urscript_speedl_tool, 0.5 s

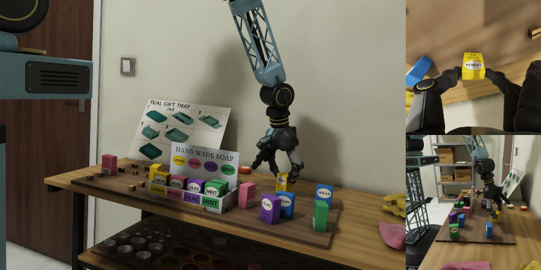R 297 292 1154, 24 95 18, -54 -3 84, 44, tips 0 -35 176, 30 118 162, 0 32 179, -30 124 157. Base. Camera 1155, 1 15 99, 100 -8 0

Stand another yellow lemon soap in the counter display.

speedl(in_tool([0.032, 0.026, -0.074, -0.01, 0.00, -0.03]), a=5)
rq_move(207)
set_thumb([0.000, 0.000, 0.000])
set_index([0.000, 0.000, 0.000])
set_middle([0.000, 0.000, 0.000])
set_ring([0.000, 0.000, 0.000])
set_base([0.000, 0.000, 0.000])
